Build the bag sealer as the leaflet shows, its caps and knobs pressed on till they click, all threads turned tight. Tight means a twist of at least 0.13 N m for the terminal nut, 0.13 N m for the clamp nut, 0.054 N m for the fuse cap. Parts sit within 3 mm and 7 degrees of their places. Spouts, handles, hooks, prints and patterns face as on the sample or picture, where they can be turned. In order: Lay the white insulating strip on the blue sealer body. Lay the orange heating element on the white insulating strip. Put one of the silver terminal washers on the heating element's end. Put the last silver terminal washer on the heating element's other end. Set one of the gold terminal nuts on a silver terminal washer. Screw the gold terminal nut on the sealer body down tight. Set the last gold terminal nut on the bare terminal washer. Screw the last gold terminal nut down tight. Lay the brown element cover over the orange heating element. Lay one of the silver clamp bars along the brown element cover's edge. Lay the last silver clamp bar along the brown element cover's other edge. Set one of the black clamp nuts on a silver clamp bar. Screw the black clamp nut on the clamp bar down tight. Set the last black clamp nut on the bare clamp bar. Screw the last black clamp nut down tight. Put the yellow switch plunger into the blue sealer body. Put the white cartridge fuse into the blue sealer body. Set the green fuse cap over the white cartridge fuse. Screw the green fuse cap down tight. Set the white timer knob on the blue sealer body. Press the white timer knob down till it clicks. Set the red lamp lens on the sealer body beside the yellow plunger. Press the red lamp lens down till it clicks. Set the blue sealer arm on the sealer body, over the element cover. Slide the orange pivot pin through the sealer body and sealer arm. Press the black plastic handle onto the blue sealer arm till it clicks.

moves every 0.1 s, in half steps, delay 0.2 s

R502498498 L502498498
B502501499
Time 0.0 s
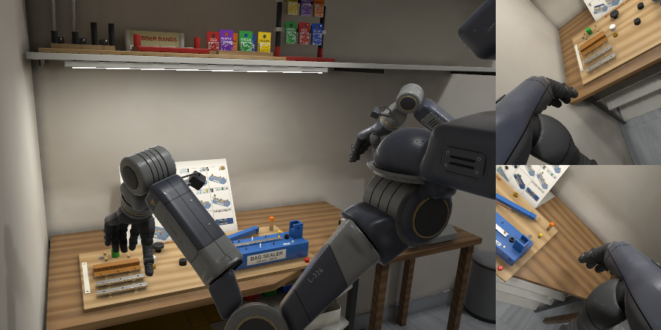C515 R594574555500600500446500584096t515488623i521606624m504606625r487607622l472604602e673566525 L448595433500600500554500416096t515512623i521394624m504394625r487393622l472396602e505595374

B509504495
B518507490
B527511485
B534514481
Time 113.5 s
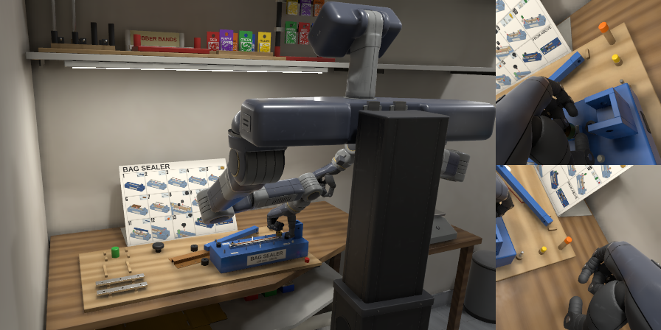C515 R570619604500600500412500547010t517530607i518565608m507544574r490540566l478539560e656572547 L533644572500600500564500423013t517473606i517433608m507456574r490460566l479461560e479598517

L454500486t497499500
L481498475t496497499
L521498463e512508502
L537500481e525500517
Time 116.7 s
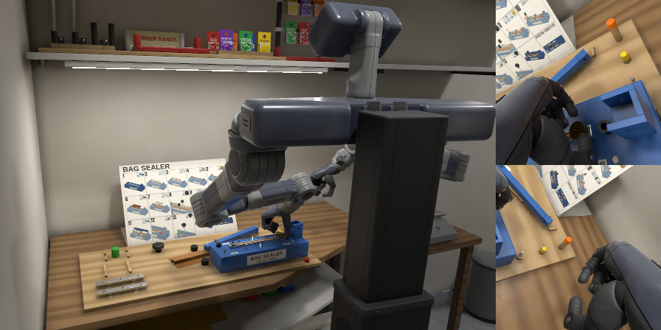C515 R570619604500600500412499547010t517530607i518565608m507544574r490540566l478539560e656572547 L529644569501600500563499423016t521476608i517433608m507456574r490460566l479461560e475600514

L537502481
L530498511t501500500
L535498515
L542498510i500503499
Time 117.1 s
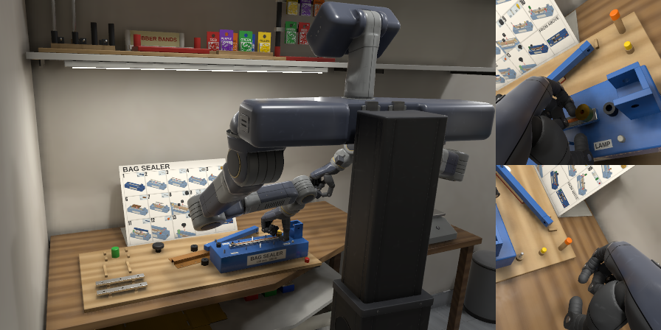C515 R569619605500600500412500547010t517530607i518565608m507544574r490540566l478539560e656572547 L530644565500600500564500423013t516473606i517433608m507456574r490460566l479461560e475601513

L509500522
L471500535i501506498
L461498515i500501500e474492493
L469498483e472498487
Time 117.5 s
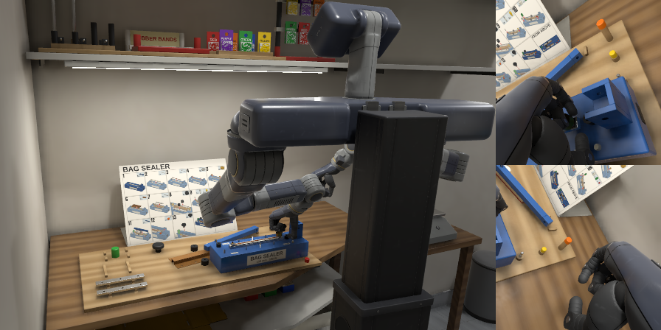C515 R570619605500600500412500547010t517530607i518565608m507544574r490540566l478539560e656572547 L535644570500600500564500423014t518473606i517432608m507456574r490460566l479461560e481600517

L463498479t499500500
L454500486t496498499
L483500475
L523500463t497497498
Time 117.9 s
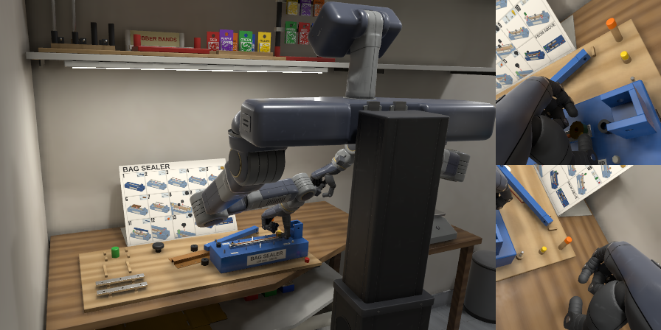C515 R570619604500600500412500547010t517530607i518565608m507544574r490540566l478539560e656572547 L529644569500600500563500423016t521476608i517434608m507456574r490460566l479461560e475600514

L537500481t500499500
L530498511t501500500
L535498515e531488527
L542498508
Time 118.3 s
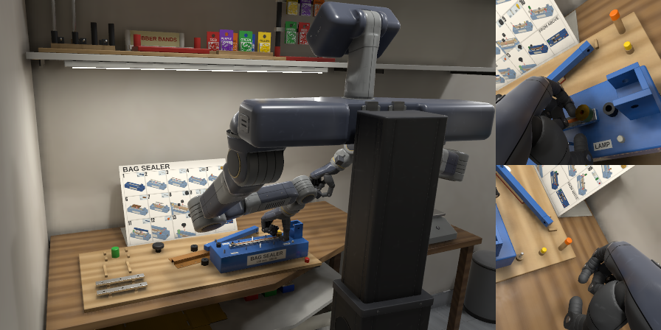C515 R569619605500600500412500547010t517530607i518565608m507544574r490540566l478539560e656572547 L530644565500600500564500423013t516473606i517433608m507456574r490460566l479461560e476602513

L511500520
L471500535i501506498
L459498514i500502499
L469498483i500500499
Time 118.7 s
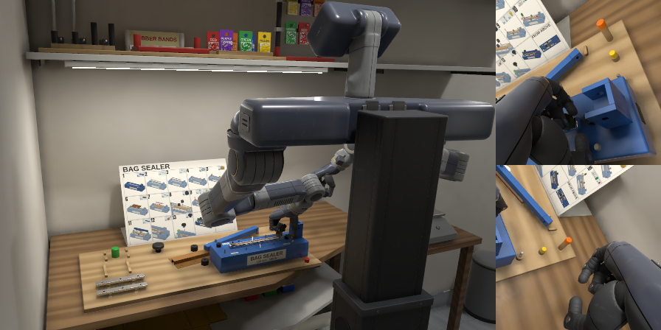C515 R570619605500600500412500547010t517530607i518565608m507544574r490540566l478539560e656572547 L535644570500600500564500423014t517473606i517432608m507456574r490460566l479461560e481600517

L463498479i500499500e469502481
L454500486t496498500e465498481
L483500475e486504487
L523500463t498497498
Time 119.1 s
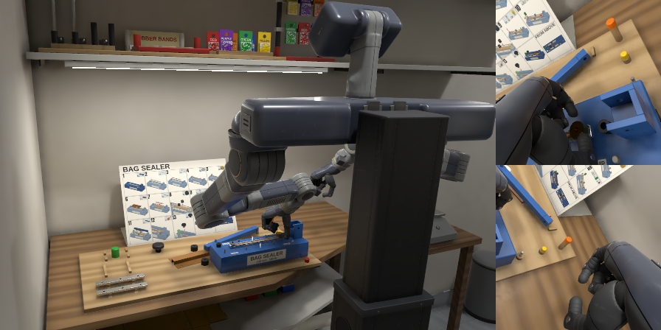C515 R570619604500600500412499547010t517530607i518565608m507544574r490540566l478539560e656572547 L529644569500600500563500423016t520476607i517434607m507456574r490460566l479461560e475600514

L537500481t500499499
L530498511
L535498515
L542498508
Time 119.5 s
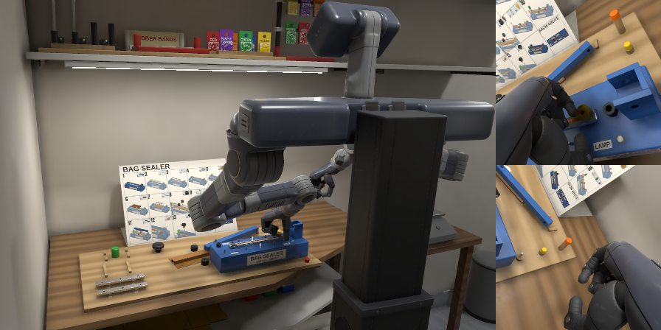C515 R569619605500600500412500547010t517530607i518565608m507544574r490540566l478539560e656572547 L530644565500600500564500423013t516473606i517433607m507456574r490460566l479461560e476601513

L509500520t501501500i501505499
L471500535i501506499e484484505
L461498515i500502500
L469498483i499500500
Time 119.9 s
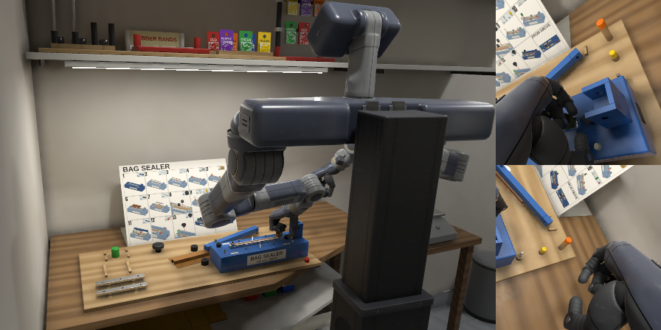C515 R570619605500600500412500547010t517530607i518565608m507544574r490540566l478539560e656572547 L535644570500600500564500423014t517473606i517432608m507456574r490460566l479461560e481600516

L463500479i500499500
L455500484t495498500i500499500
L481500473t494496499
L517498463t494495498
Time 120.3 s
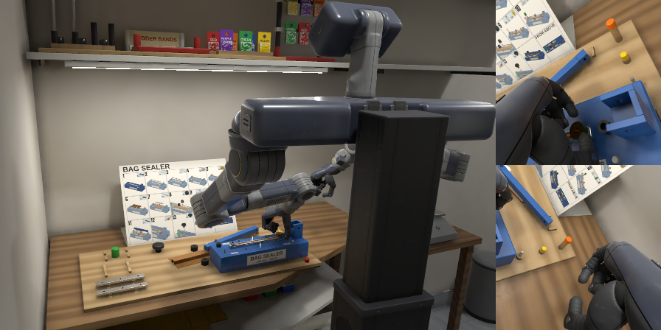C515 R570619604500600500412499547010t517530607i518565608m507544574r490540566l478539560e656572547 L529644570501600500563500423016t522476607i517434608m507456574r490460566l479461560e475600513

L535500481t499499499e525500517
L530500513t501500500
L535498515t502501500
L544498508
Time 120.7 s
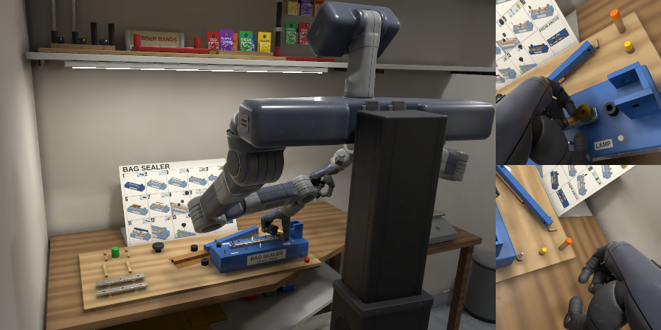C515 R569619604500600500412500547010t517530607i518565608m507544574r490540566l478539560e656572547 L529644565500600500564500423013t515472606i517433608m507456574r490460566l479461560e476602512

L509498520i501505499
L469498535
L461498515
L473500483e476500487
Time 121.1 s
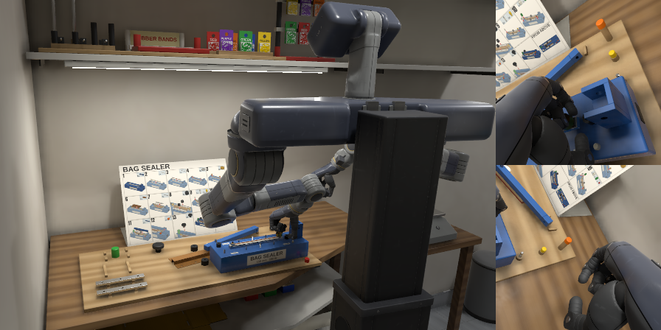C515 R570619605500600500412500547010t517530607i518565608m507544574r490540566l478539560e656572547 L535644570500600500564500423014t517473606i517432608m507456574r490460566l479461560e481600517

L485500479i500499500e486500491
Lt494501500
Lt492501500
Lt491502500
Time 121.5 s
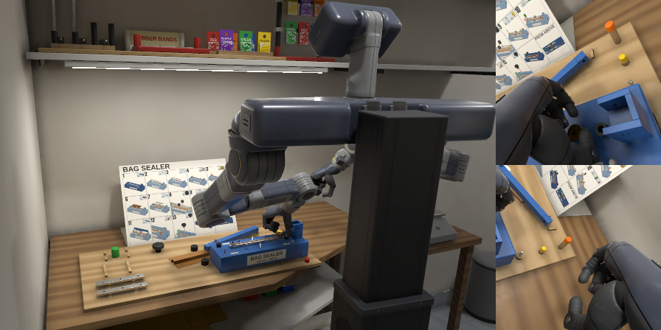C515 R570619605500600500412500547010t517530607i518565608m507544574r490540566l478539560e656572547 L530644571500600500564500423012t524472606i518434608m507456574r490460566l479461560e477600515

L486500489t489502500
L468500489t488503500
L455502484t487502500
L477504465t486498498
